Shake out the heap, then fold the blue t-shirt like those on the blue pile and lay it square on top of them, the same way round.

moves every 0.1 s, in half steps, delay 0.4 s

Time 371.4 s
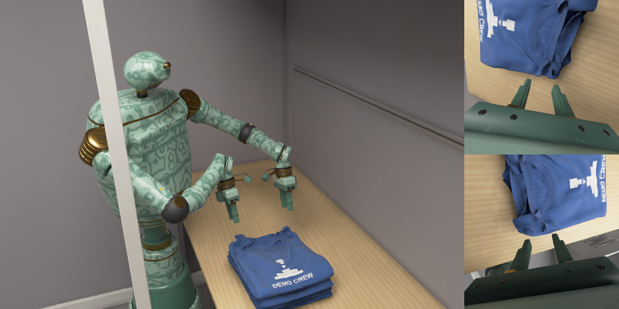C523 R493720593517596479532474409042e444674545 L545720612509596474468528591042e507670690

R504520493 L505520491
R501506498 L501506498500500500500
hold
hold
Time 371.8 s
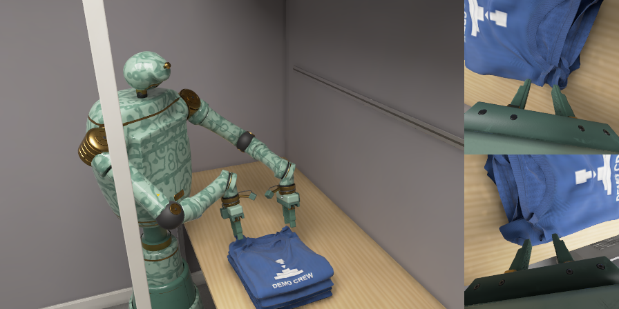C523 R496733589516596478531474409042e441677545 L546733607508597475469526591042e506674683

hold
hold
R501506498 L499504497
R501514498500502500500 L500510496
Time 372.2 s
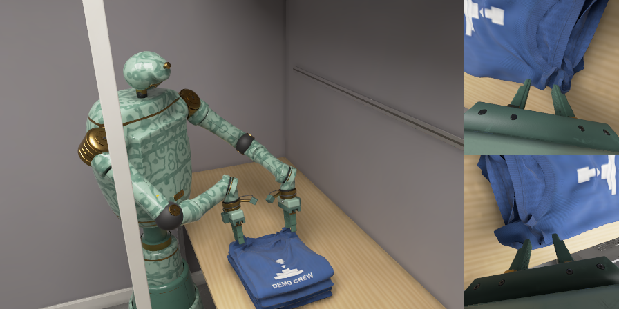C523 R496736588516596478531474409042e441678545 L547736606508597476469526592042e505675681

R501522498499502502500 L501518494
R504526497 L503524495501498498500
R502530496 L502526496
R499530497 L499526497
R498524499 L500522500
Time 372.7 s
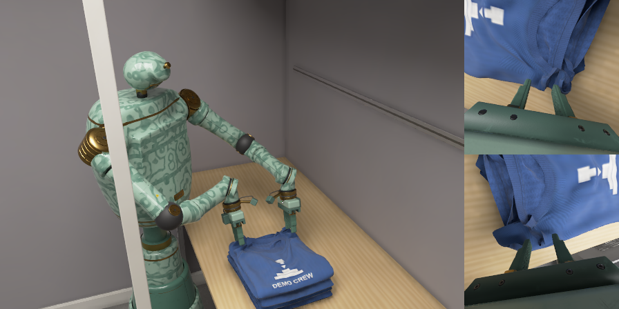C523 R496738588516596478530474408042e441678546 L547737605508597475469526592042e505675680

R500516500 L500516500
R499508502502500501500 L500508500
R499502502
hold
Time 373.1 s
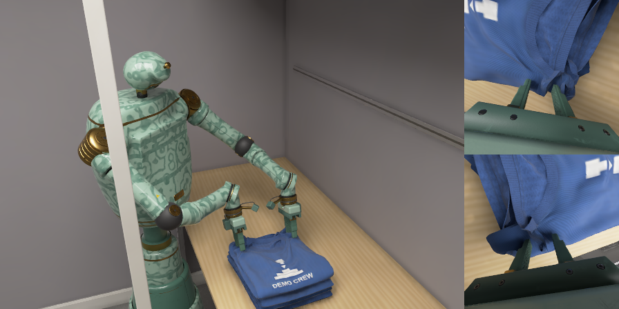C523 R497743587515596478530474408042e440679547 L547742605508597476469525592042e504677678

hold
hold
hold
R500504500500500500490 L498502504500500500490
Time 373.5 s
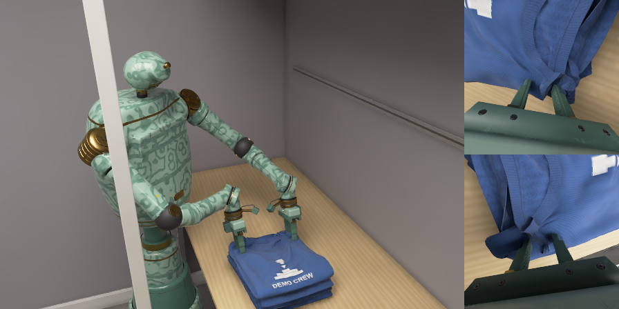C523 R497746587515596478531475408042e440680548 L547745604509597476469526592042e503677677

R499506502500500500490 L497504505500500500490
R499506502500500500490 L498504504500500500490
L499500502500500500497
R498500499
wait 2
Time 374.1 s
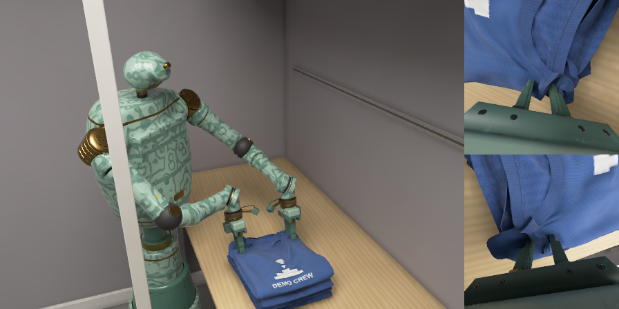C523 R497746587515597478531475408030e440680548 L547745605509597476469526592032e503678677

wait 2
R499502502498500499490 L499500502498500499490
R498504504498500499490 L498502504
R498502504500500500497 L497502505500500500497
hold
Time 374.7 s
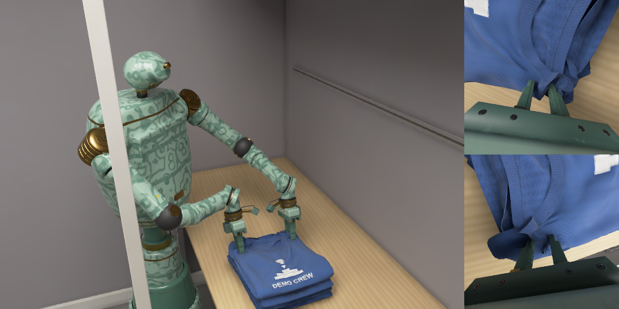C523 R497746588515597478531475408030e440680548 L547745605509597476469525592029e503678678

hold
hold
hold
hold
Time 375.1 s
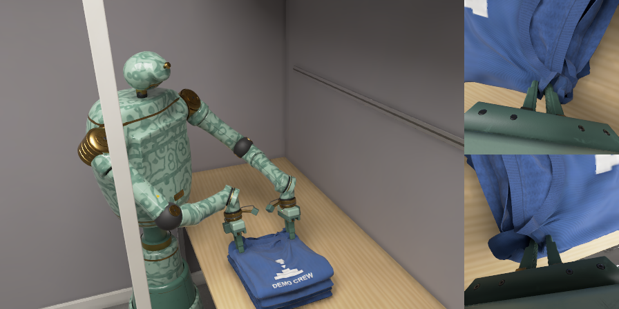C523 R496747588515596478531474408017e440680549 L547746606509597475469526591016e503678678

L500500500500500500503
R500500500500500500491 L500500500500500500492
R500502500500500500491 L500498500500500500490
R500502500500500500492 L500498500500500500495
R500500500
hold
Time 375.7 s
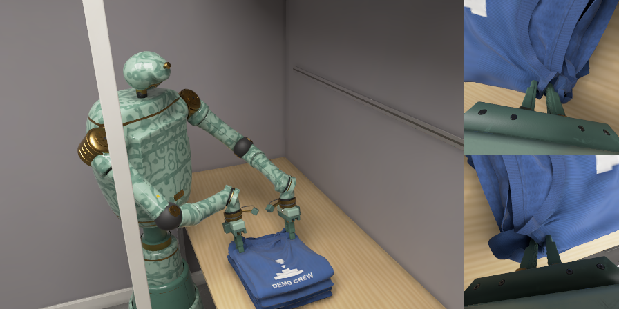C523 R496747588515596478531474408017e440680549 L547746606509597476469526591019e503678678

hold
R500500500500500500495
L497500501
hold
hold
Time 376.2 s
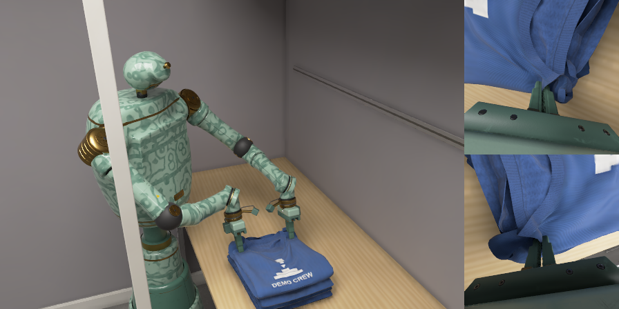C523 R497747588515596478531474408005e440680549 L547746606509597476469526591003e503678678

hold
hold
hold
hold
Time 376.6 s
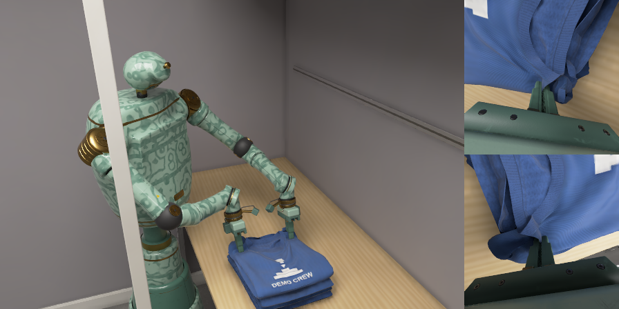C523 R497747588515596478531474408003e440680549 L547746606509597476469526591003e503678679

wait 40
R499494502498500499500 L499494502498500499500
R499488502496500498500 L499486502496500498500
R500480500495500497500 L499480502494500499500
R498474499493500496500 L500474500494500499500
R498472499492500498500 L500472500494500499500
R498472499492500498500 L500472500492500498500
R499476502495500497500 L500478500
R499482502496500498500 L500482500496502498500
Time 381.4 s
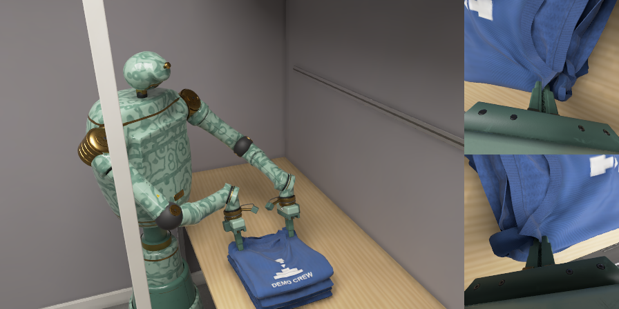C523 R497744588516596475530471409003e440680549 L547743606509596472469529591003e503677682

hold
R500498500497500501500 L500496500498500499500
hold
L499500502
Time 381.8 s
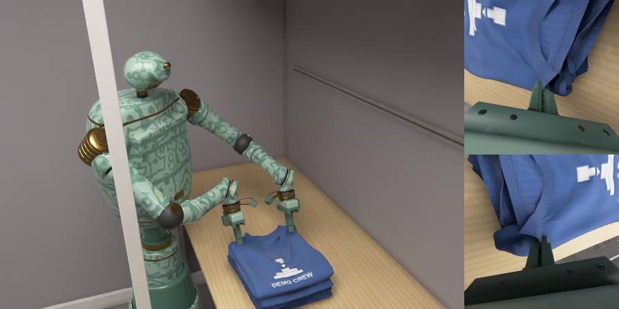C523 R496739588518594471530467411003e441679549 L547738606511594469469533589003e503676685

hold
hold
R498492499498500499500 L498492499498500499500
R498484499496500498500 L500486500496500500500
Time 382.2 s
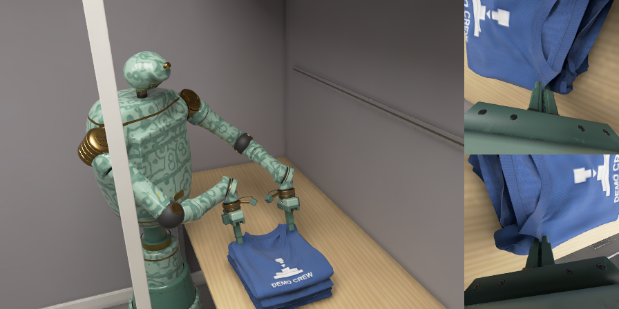C523 R497738588518594470530466411003e441679549 L547737606511594467470534589003e503676685

R498478499493500496500 L499478502492500498500e495502515
R498474499491500495500 L499474502490500497500
R497470501491500495500 L497472501488500496500
R497468501490500497500 L498470499488500496500
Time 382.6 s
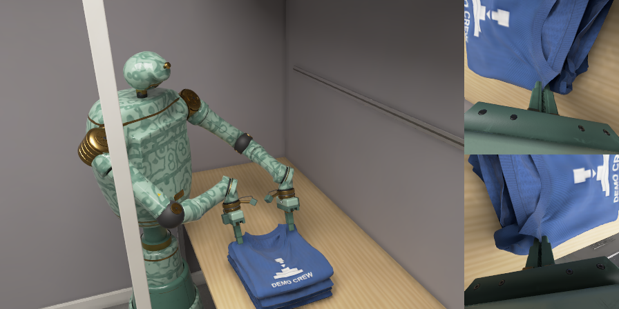C523 R496738588518594470530465411003e441679549 L547736606511594467470535589003e503676686

R498470499488500496500 L500470500489500495500
R498470499488500496500 L500470500488500496500
R496470498490500497500e508492502 L500470500488500496500
R496470500490500497500e510490503 L500470500488500496500
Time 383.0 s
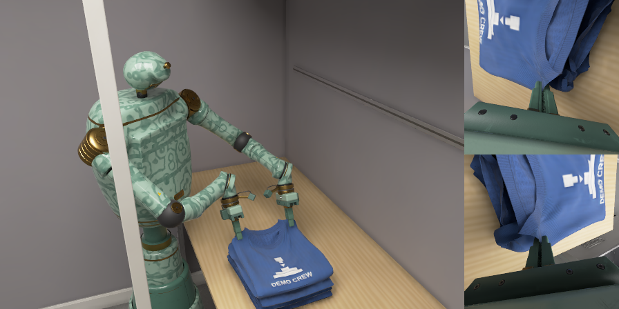C523 R496732588521591465529460413003e442678550 L547731606513591461471541586003e502676690

R496470498490500497500e510488503 L498472499488500496500
R498470499491500495500e513484500 L497472501490500497500
R498476499493500496500e516482499 L499476502492500498500
R499484502495500497500e514482498 L500482500494500499500
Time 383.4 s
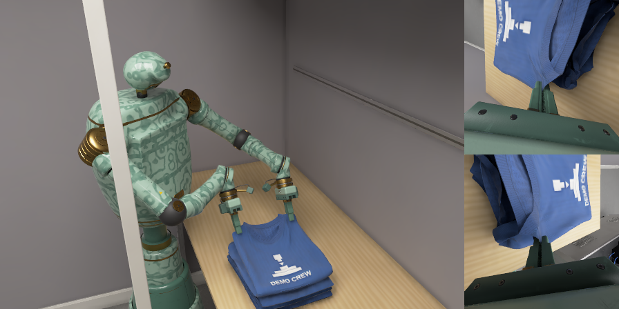C523 R496725588523587457528452417003e444677551 L547724606516586452472550582003e501675696

R500490500496500498500
L498496499498500499500
hold
hold
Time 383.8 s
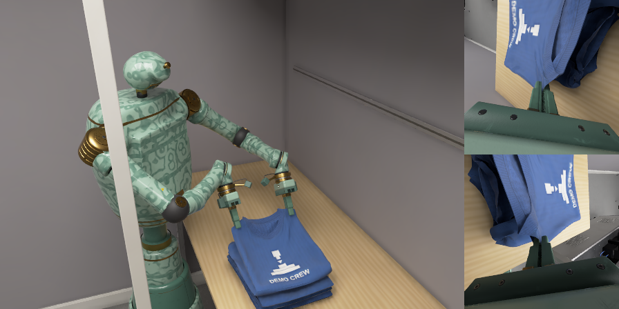C523 R495719587526584452527447420003e447673551 L547719607518583447473556578003e501673699

hold
hold
hold
hold
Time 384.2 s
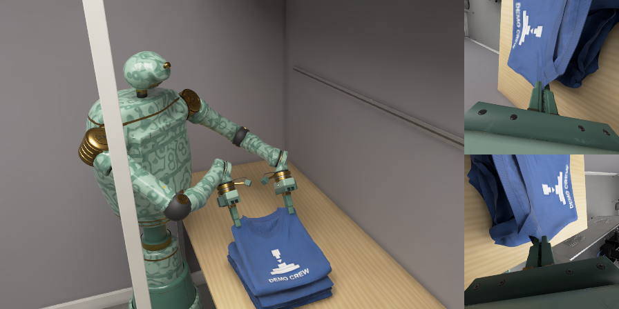C523 R495719587526584452527446420003e447673551 L547718606518582446474557578003e501673699

R497500505 L497502505498500499500
R495504509498498499500e508492502 L497504510496500498500
R493506514e512488504 L495506515495498497500
R491510518499498497500e508492506 L493508519490498497500
R493512519499496497500e502500510 L491512518490498497500
R494514517499496497500 L494514517491500495500
R493516514497498496500 L495516515491500495500
R494518512496498496500 L495518513493498496500
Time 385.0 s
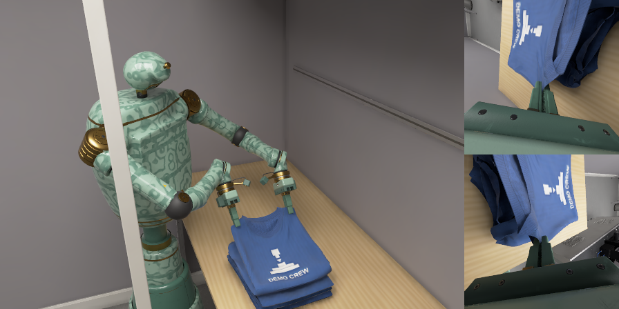C523 R494720590527583451527445421003e449671552 L546719609520580443474560576003e498674703

R495520511495498497500 L494520512492498498500
R495520509495498497500 L495520511494500499500
R496520507495498497500 L495522511495500497500
R496522507495498497500 L497522510495498497500
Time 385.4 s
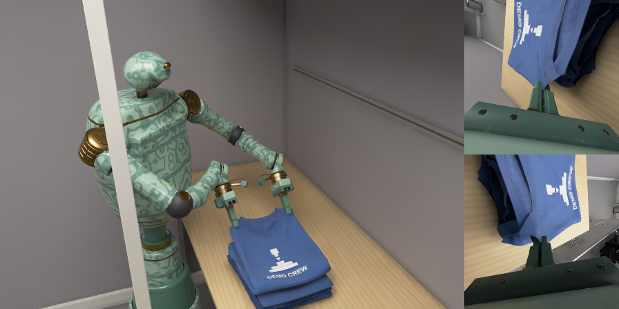C523 R493723593530581451527443423003e448673555 L545723612522575438475566571003e494675708

R496522507 L496524507495498497500
R496522507497498496500e490514515 L496522507493500496500
R497522505496498496500e487516516 L496524507495500497500
R497524505495498497500e492510516 L497522505496500498500
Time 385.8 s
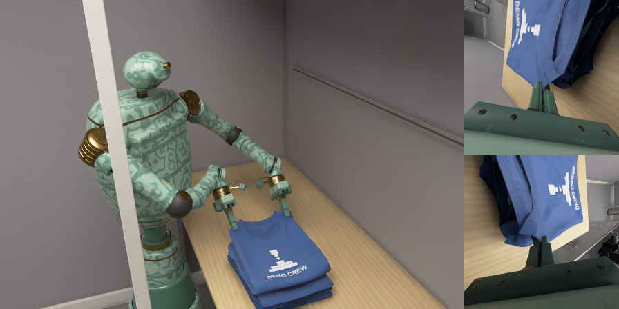C523 R492728595532579448527439425003e447674558 L544728614523572435476569568003e491676710

R497524505e497504514 L496524504496498500500
R497524505496500498500 L497524505496498500500
R497522505497498496500 L497522505496500498500
R496522504497498496500 L496522504496500498500
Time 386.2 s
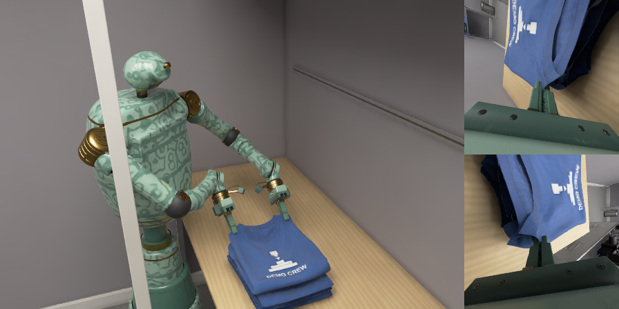C523 R492733596534576446527436428003e445677562 L543733616525569432477572565003e489678710

R498524504496498498500 L498524504495500497500
R499524502496498498500 L499524502
R499518502496500498500 L499518502496498498500
R497512501 L499512502
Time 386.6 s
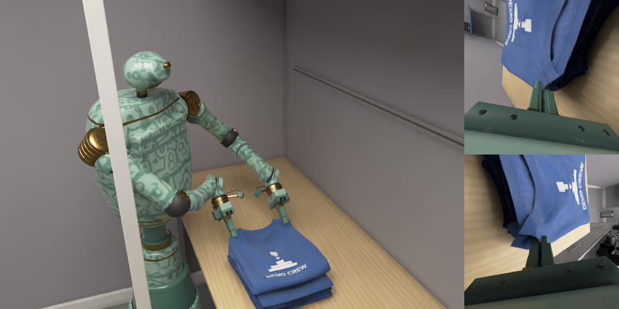C523 R492738597536574444526434429003e444678565 L543738617526567430477574563003e487679710

R497506501
hold
hold
hold
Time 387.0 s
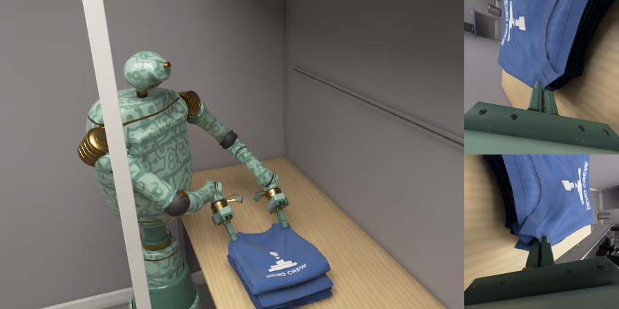C523 R491743598537573442526432431003e444679567 L543742617527565428478576561003e486680709

R500500500
L498500499
R500500500500498500515 L498500499500500500515
hold
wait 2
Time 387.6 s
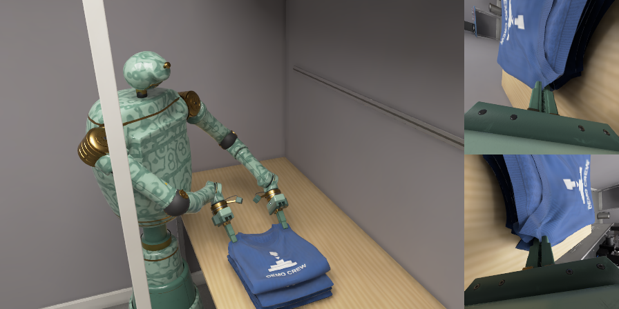C523 R491744598537572442525432431003e444679568 L543743617527564428478577560003e486681709

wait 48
R498496504 L498496504
R495490509503500499500 L495492509502502501500
R493486514504500500500 L495488515504502502500
R492486516506500501500 L494486517504502502500
R495486515505500503500 L493488514504500502500
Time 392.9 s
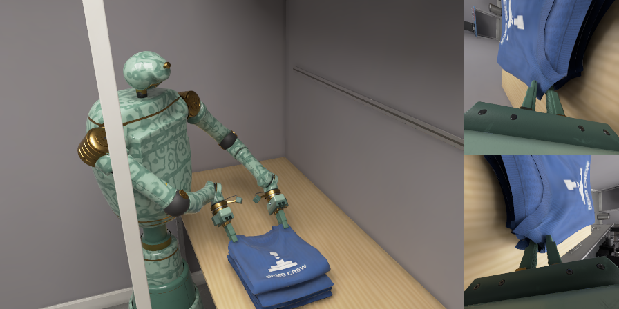C523 R491744598538572442526432432018e444679567 L542743617527564428477577560018e485681710

R495488509504500502500 L495490511504500502500
R496484507508500502500 L497484505507500504500
R496476504512502504500e507492477 L498474504513502505500
R496462504517502506500 L498462504521502508500
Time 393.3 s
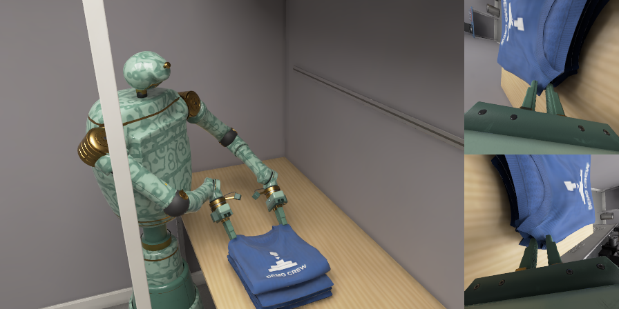C523 R490741601537575445527435429018e443679567 L541740621526566430477575562018e486678713

R496456504521500508500 L497458505525502508500
R496470503515500505500 L498470504517500506500
R499488502
L500498500502500501500
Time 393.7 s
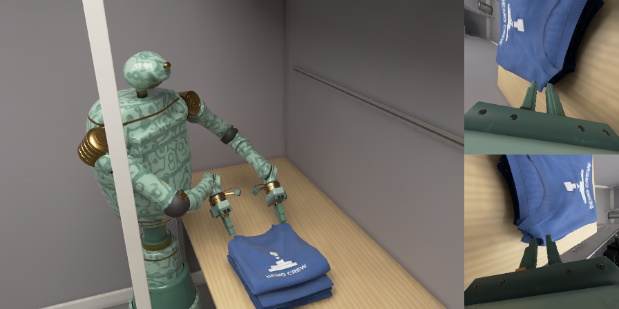C523 R489735603535580452528442423018e445678563 L541735622522574436475568569018e488675714

hold
hold
hold
hold
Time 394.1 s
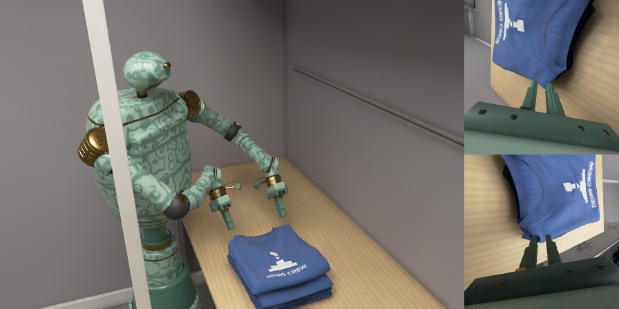C523 R489731603533584457529448420018e445677560 L541731623521579442473561574018e491673714

hold
hold
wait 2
R497478501511500505540 L499478502512502504540
R497456501521502508540 L499456502524502510540e529484483
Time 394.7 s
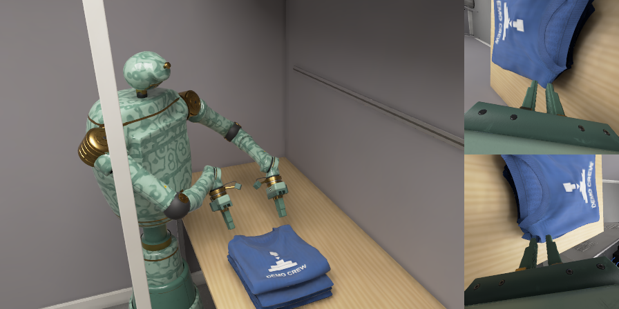C523 R489731603533584457529448420018e445677560 L541731622520579442473561574018e491673714

R500446491524502510540 L504444493530500511540
R505444480521502511540 L507444481530500511540
R508446471519502512540 L514446469529502510540
R513452462517502511540 L518448460527502509522
R515458454515502510540 L520452452525502508500
